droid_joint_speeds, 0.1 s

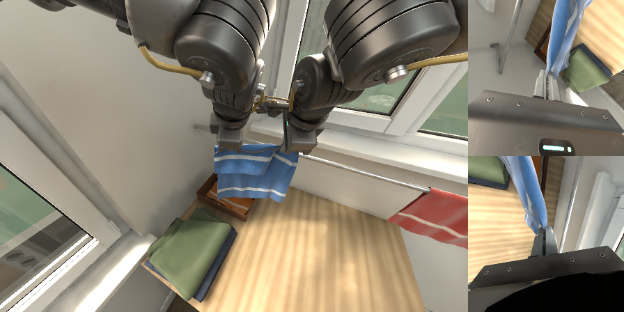R joints 143 17 -108 123 -68 15 106, 479 -113 502, 46 1 -89, 89 -2 46, 3. L joints 144 1 -108 112 -67 19 108, 480 30 503, 47 6 -88, -88 3 -47, 2. Torso joints 798. Base. Head 3 39. Camera 134 4 745, 78 4 -63, 5 -100 0

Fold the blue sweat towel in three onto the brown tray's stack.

[-0.19, -0.29, -0.06, -0.40, -0.03, 0.08, 0.10, 0.95, -0.18, 0.16, -0.20, -0.12, 0.05, -0.07, -0.55, 0.96, 0.000, 0.000, 0.000, 0.00, 0.00, 0.00]
